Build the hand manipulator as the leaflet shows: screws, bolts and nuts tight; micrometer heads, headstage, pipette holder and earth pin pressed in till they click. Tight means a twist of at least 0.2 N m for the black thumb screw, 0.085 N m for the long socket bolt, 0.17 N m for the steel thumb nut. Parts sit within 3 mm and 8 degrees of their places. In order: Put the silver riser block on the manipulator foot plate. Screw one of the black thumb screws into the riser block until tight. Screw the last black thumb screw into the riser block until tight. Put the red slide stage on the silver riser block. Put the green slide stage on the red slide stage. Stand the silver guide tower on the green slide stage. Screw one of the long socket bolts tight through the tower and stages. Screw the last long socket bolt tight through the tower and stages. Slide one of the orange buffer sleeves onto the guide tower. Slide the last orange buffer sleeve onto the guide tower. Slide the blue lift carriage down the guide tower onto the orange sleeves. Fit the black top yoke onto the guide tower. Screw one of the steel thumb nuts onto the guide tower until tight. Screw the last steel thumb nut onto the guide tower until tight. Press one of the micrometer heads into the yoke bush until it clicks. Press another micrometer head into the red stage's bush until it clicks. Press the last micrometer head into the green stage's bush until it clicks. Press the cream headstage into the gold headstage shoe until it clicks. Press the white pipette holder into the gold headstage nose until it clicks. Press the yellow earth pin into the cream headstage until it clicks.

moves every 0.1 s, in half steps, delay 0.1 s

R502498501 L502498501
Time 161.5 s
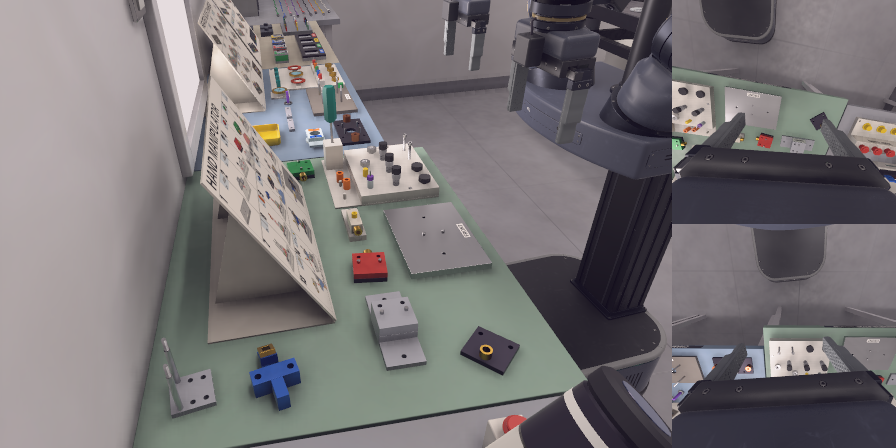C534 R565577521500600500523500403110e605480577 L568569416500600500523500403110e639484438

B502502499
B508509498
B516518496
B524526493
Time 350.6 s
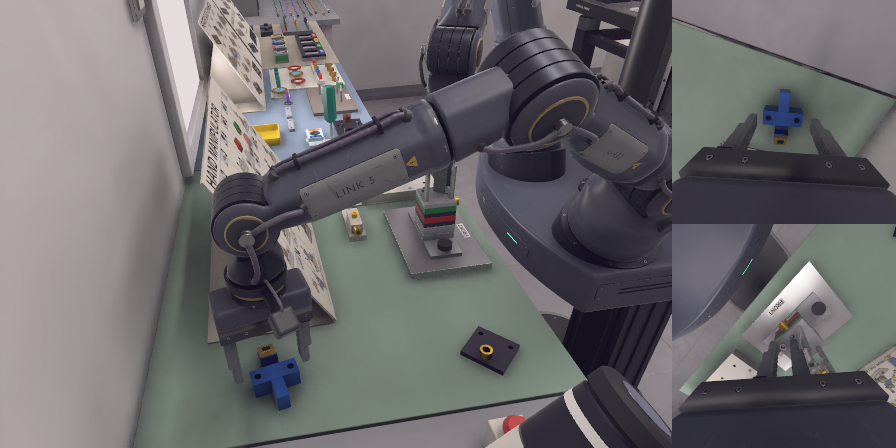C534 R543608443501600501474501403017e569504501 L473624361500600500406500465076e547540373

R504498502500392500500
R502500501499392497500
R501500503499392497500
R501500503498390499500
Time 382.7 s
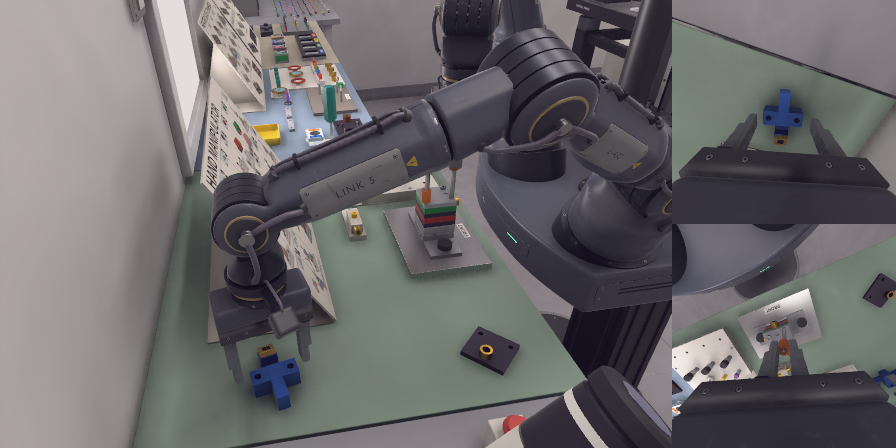C534 R545593434500600500485500401014e571503502 L473624361500600500406500465076e547540373

hold
R502516501
R502534501
R501542503
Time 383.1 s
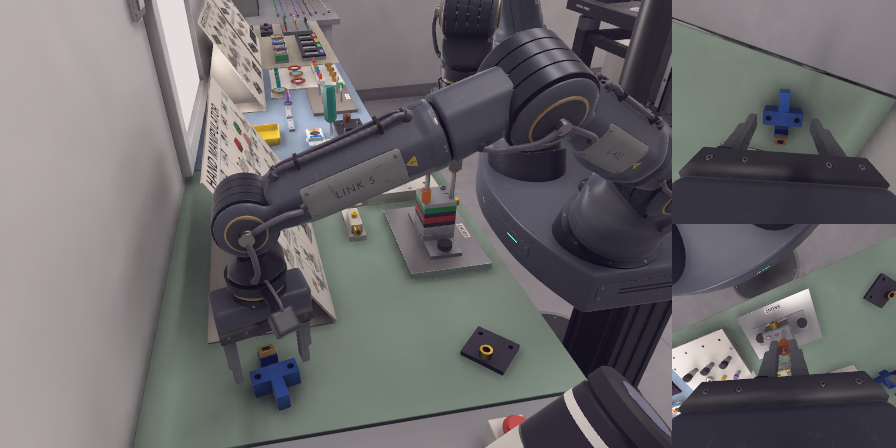C534 R545595434500600500485500401014e570504501 L474624361500600500406500465076e547540373

R501542503
R502538501
R502536501
R502524501
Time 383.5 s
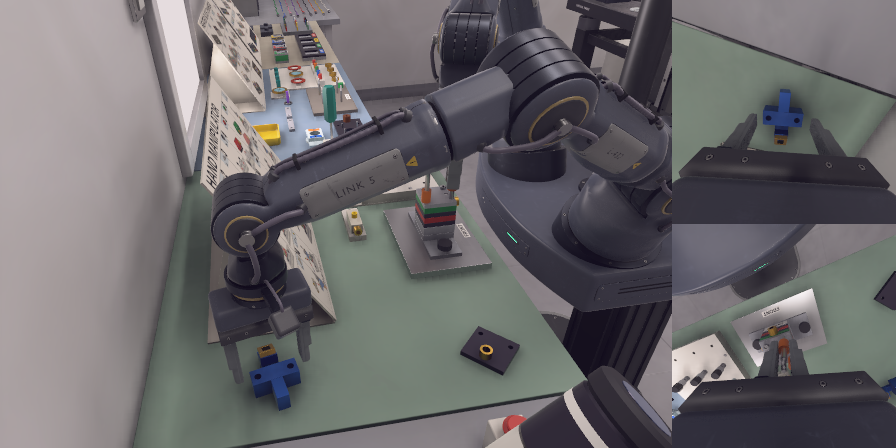C534 R545604434500600500485500401014e568505497 L473624361500600500406500465076e547540373

R501514503
R501506503
hold
hold
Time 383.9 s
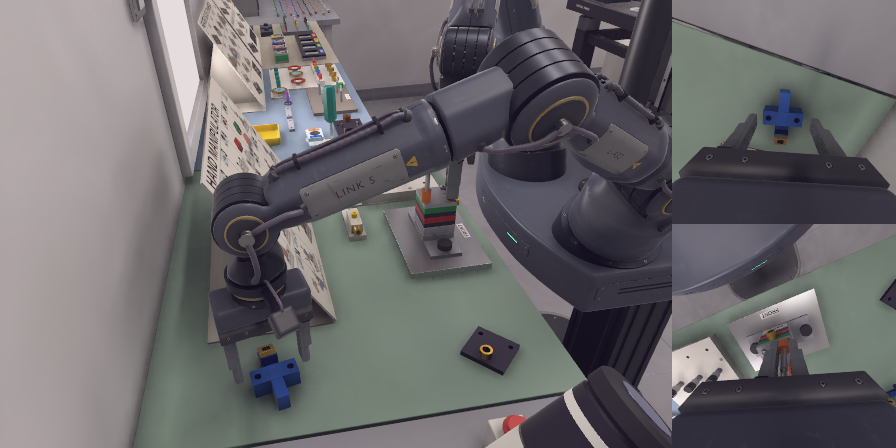C534 R545607434500600500485500401014e567505496 L474624361500600500406500465076e547540373

R502502501500500500510 L503514504
L505530504
L505536504
L503530504
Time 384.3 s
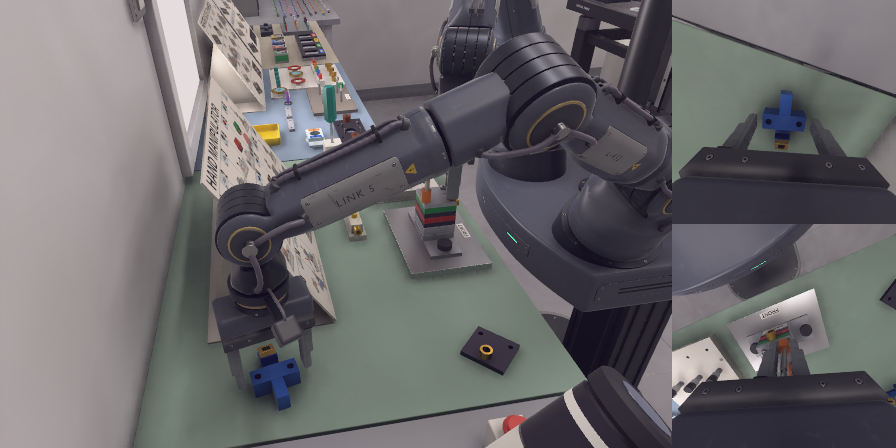C534 R545607434500600500485500401024e567505496 L474630361500600500406500465076e546542372

L501518503
hold
hold
L502496501500500500460
L502498501500500500460
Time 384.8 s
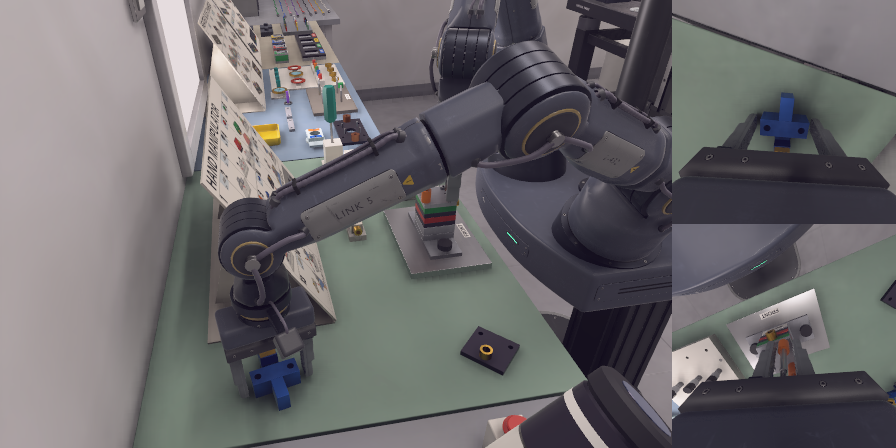C534 R545607434500600500485500401024e567505496 L474632361500600500406500465076e546543372

L501498503500500500460
L501498503499500502460
L501498503499500502490
L502498501500500500490
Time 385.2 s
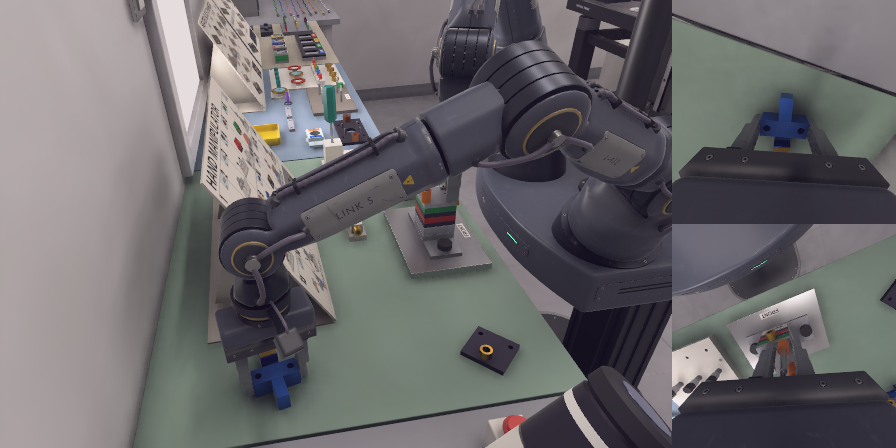C534 R545607434500600500485500401024e567505496 L474632361500600500406500465062e546543372

L502498501500500500490
hold
hold
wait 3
R501478503 L501484503
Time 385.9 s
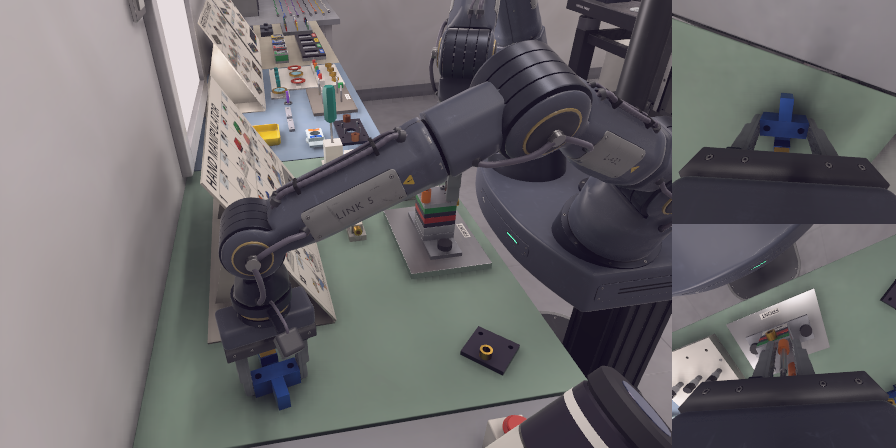C534 R545607434500600500485500401024e567505496 L474632361500600500406500465062e546543372

R501456503500496500500 L505468504500496500500
R504450502500478500500 L519452516500474500500
R504456502500456500503 L538444527500446500500
R503464504500430500500 L554440539500420500500
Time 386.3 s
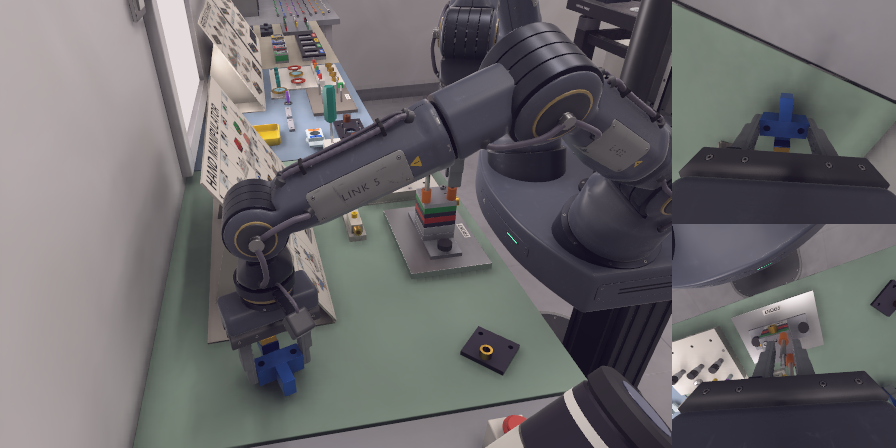C534 R545598434500600500501500400024e569504501 L478624364500600500415500447062e550535374

R501470503500410500504 L566446547500404500500
R501472503500400500500 L572450550500396500500
R501474503500400500500 L570450549501396498500
R500476504500400500500 L570448549501396498500
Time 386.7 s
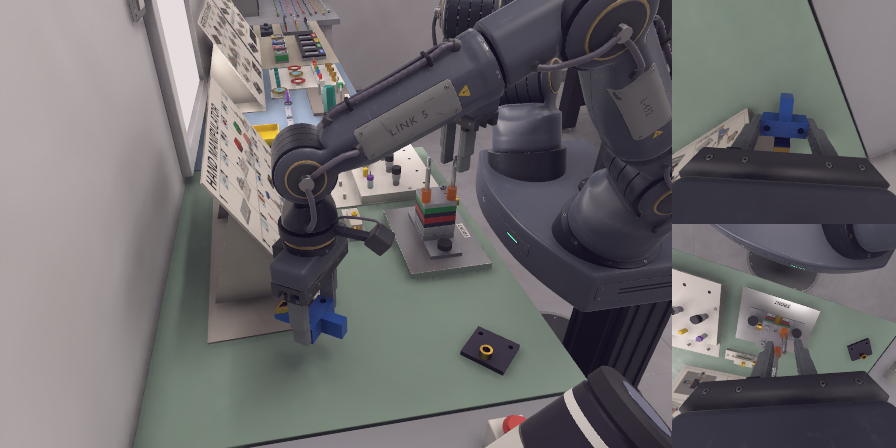C534 R545591435500600500572500431028e566505505 L494612375500600500482500402062e562519382

R498482508500402500503 L570450549500398500500
R496486514500404500500 L569450551500396500500
R491490523500412500500 L571450551501394498500
R479504548500442500500 L572450550501394498500
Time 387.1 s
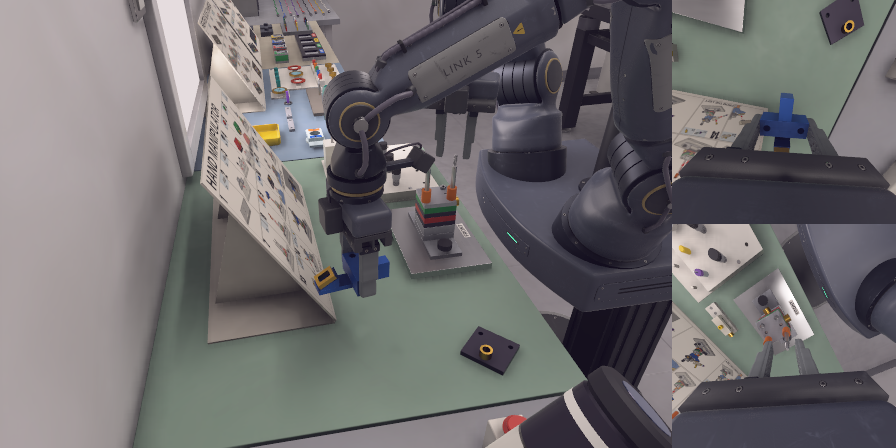C534 R543589438500600500599500489031e563506509 L508602385500600500555500417062e576508388

R468520571500472500500 L572450550500394500500
R459532591499488502500 L571448551500394500500
R455538598499492502500 L568450552500396500500
R455542600500492500500 L562456556501406498500
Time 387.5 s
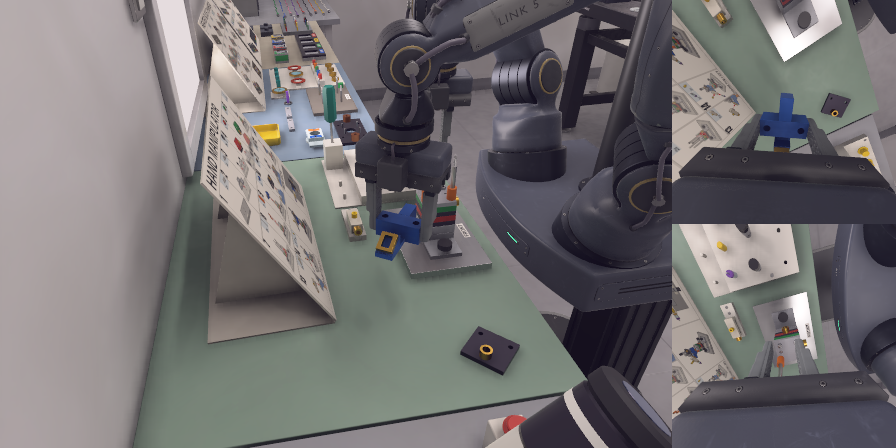C534 R534596457500600499600500499031e566506521 L523591396500600500598500478062e593502390

R455544600500492500500 L558460563501418498500
R451544603500490500500 L555464584500448500500
R453544604502490501500 L553468603500478500500
R455542600502492501500 L547472611
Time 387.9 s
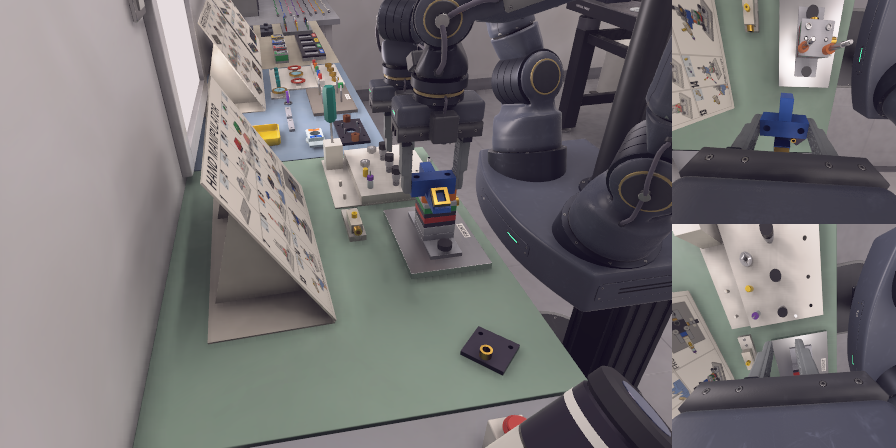C534 R525605477501600499600499506031e568507529 L533585412500600500600500510062e603501389

R454542598500492500500 L542478607500498500500
R454544602500490500500 L534496587500498500500
R457544595501492503500 L522512557
R468546567501494503500 L509512527
